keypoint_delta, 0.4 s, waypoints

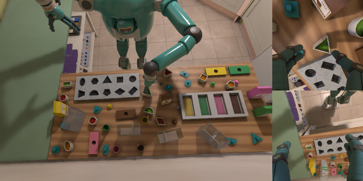R -439 653 624, 0 100 0, 100 0 -8, 126, tips 0 -75 146, 12 74 147, -12 74 147. L 32 896 365, 0 100 0, -48 1 -88, 70, tips 0 44 146, 12 -43 147, -12 -43 147. Base. Camera 1841, -5 93 35, 100 6 0

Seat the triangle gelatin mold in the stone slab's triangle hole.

R500500500 L491510492518500488482500513t500500500i500499500m500499500
